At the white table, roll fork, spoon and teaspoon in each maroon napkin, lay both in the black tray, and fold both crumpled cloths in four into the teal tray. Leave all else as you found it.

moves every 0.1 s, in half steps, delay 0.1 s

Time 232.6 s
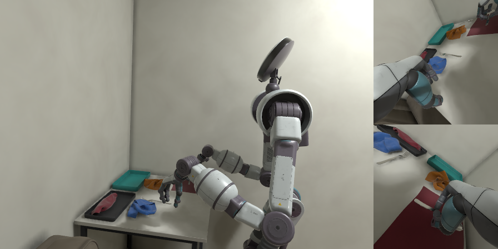C508 R515661685500600500401500514000t524546633i527568636m509555583e648637664 L489640554500600500573500432048t521476653i530408654m506407654e593624472

hold
hold
R502502499
hold
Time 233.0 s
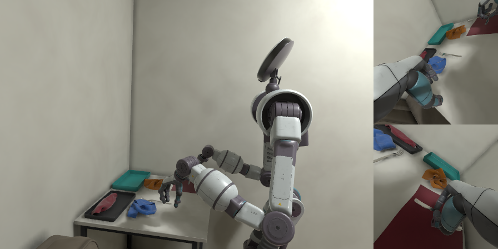C508 R515661685500600500401500516000t524546633i527568636m509555583e648638663 L489640554500600500573500432048t521476653i530408654m506407654e593623472

R500504500
R500526500
R500546500
R500542500
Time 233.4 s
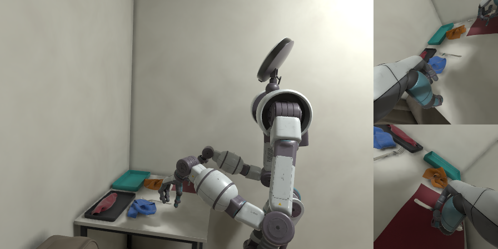C508 R515666686500600500401500516000t524546633i527568636m509555583e650638663 L489640554500600500573500432048t521476653i530408654m506407654e593623472

R500522500
R500512500
R500512500
R499514498
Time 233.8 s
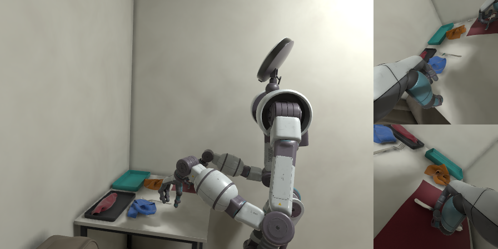C508 R515670686500600500401500516000t524546633i527568636m509555583e650637662 L489640554500600500573500432048t521476653i530408654m506407654e593623472

R499512498
hold
R500502500
hold
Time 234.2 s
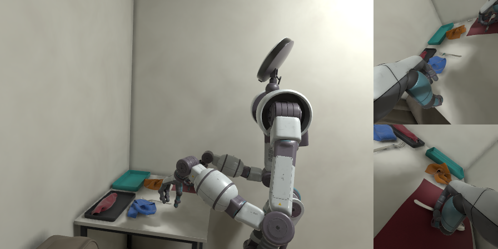C508 R515672686500600500401500516000t524546633i527567636m509555583e651638662 L489640554500600500573500432048t521476653i530408654m506407654e593623472

hold
Rt501502500
Rt500501500i500499500
Rt500499500i500501500
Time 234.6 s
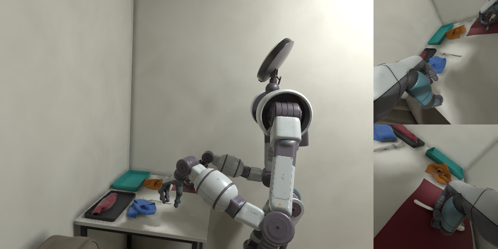C508 R515672686500600500401500516000t524546633i527567636m509555583e651638661 L489640554500600500573500432048t521476653i530408654m506407654e593623472

hold
Rt500498500i500502500
Rt500498500
Rt500496500i499505500m500500502
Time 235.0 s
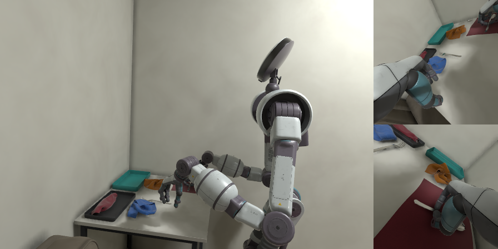C508 R515672686500600500401500516000t524544633i527569636m509555583e651638661 L489640554500600500573500432048t521476653i530408654m506407654e593623472

Rt500494500i499508500m500500505
Rt500493500i499509500m500500507
Rt500496500m500500506
Rt500499500m500500505
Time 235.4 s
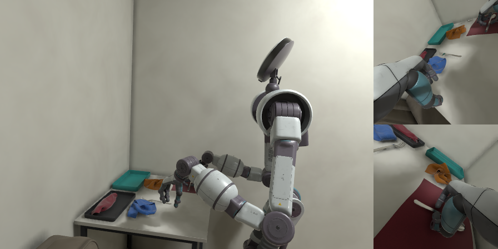C508 R515672686500600500401500516008t524537633i526578636m509554590e651638661 L489640554500600500573500432048t521476653i530408654m506407654e593623472

hold
R500498500
R500490500
R500478500
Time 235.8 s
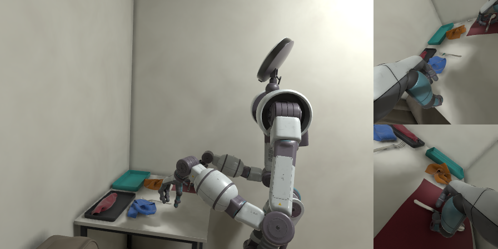C508 R515670686500600500401500516008t524538633i526579636m509554592e651638662 L489640554500600500573500432048t521476653i530408654m506407654e593623472

R499456496
R499444493
R499458493
hold
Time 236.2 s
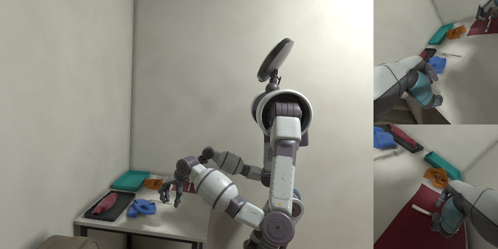C508 R515662684499600500401500516008t524538633i526579636m509554592e649637663 L489640554500600500573500432048t521476653i530408654m506407654e593623472

hold
R500500500
R497498497
R490498482500492500500
R480496462500484500500
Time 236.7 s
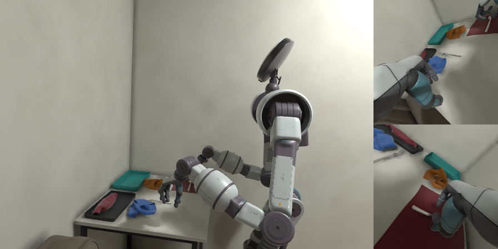C508 R514661683500600500401500514008t524538633i526579636m509554592e648638663 L489640554500600500573500432048t521476653i530408654m506407654e593623472

R471494441500474500500e474502509
R463490429500470500500
R461490426500466500500
R462492427500466500500
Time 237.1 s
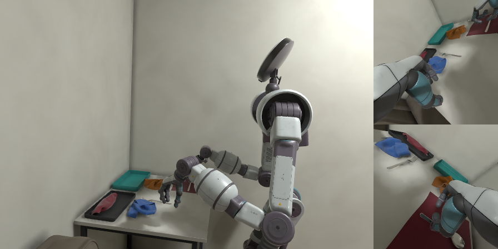C508 R508660671500600500400500497008t524538633i526579636m509554592e641638666 L489640554500600500573500432048t521476653i530408654m506407654e593623472

R463494432497466500500
R463496435497466500500
R461498439498466501500
R464500442500466500500e446498514
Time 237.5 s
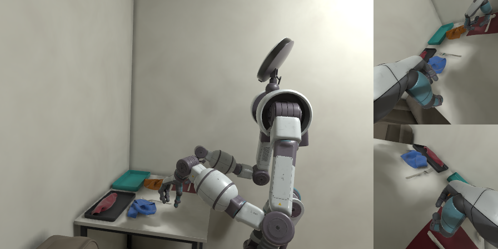C508 R500659657500600501404500472008t524538633i526579636m509554592e631637671 L489640554500600500573500432048t521476653i530408654m506407654e593623472

R463500445499466498500e444496511
R463500447497466500500e442494512
R462498449498466501500e441492514
R464502452498466501500e442492512
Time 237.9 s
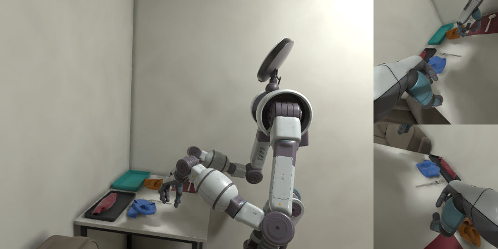C508 R493659645500600501413500450008t524538633i526579636m509554592e619636673 L489640554500600500573500432048t521476653i530408654m506407654e593623472

R464500455498466501500e440490509
R462500456497466500500
R465502456499466498500
R465502459499468498500
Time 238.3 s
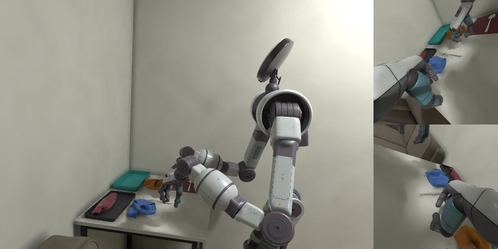C508 R485659636500600500428500430008t524538633i526579636m509554592e606634675 L489640554500600500573500432048t521476653i530408654m506407654e593624472

R465502459500468500500
R466502460498466501500
R468502462498466501500
R467502465499466498500
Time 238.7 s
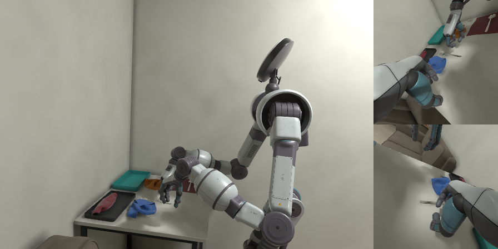C508 R478660627500600500447500415008t524538633i526579636m509554592e593630675 L489640554500600500573500432048t521476653i530408654m506407654e593624472

R469506463499466498500
R469508466500466500500
R474514470500470500500
R476516475500472500500
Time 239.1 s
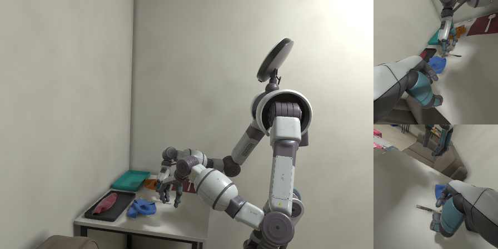C508 R471661620500600501470500405008t524538633i526579636m509554592e580626673 L489640554500600500573500432048t521476653i530408654m506407654e593624472

R483518480498476501500
R486514486498484501500
R494508492500492500500
R499502498
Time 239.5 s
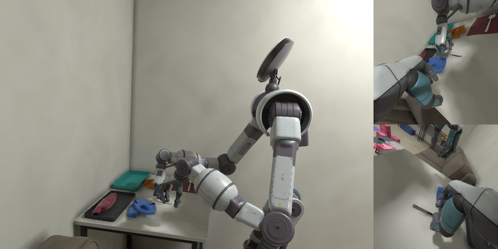C508 R468664616500600500484500401008t524538633i526579636m509554592e574623671 L489640554500600500573500432048t521476653i530408654m506407654e593624472

hold
hold
R501522502
R503544503
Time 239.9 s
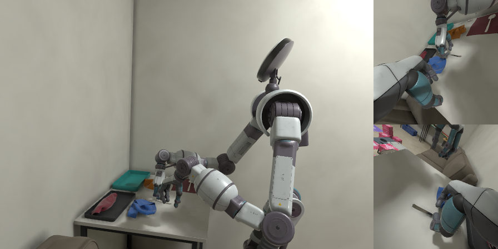C508 R468664616500600500485500401008t524538633i526579636m509554592e575623671 L489640554500600500573500432048t521476653i530408654m506407654e593623472

R503546503
R501528502e504506489
R500512500
R502506499
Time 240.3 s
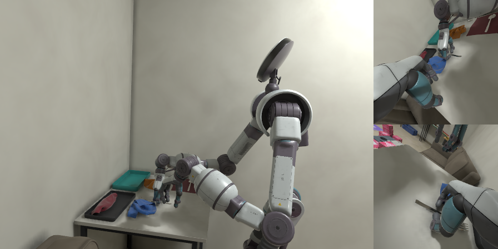C508 R468672616500600500484500401008t524538633i526579636m509554592e576625670 L489640554500600500573500432048t521476653i530408654m506407654e593623472

hold
Rt500503500i500498500
Rt500506500i500494500
hold
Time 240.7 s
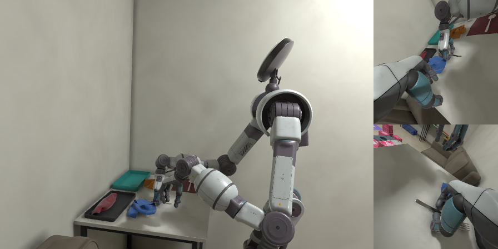C508 R468673616500600500484500401003t524542633i526576636m509554592e576625670 L489640554500600500573500432048t521476653i530408654m506407654e593623472

Ri501494500
Rt500502500i501494500
Rt500502500i501494500
Rt500503500i500494500
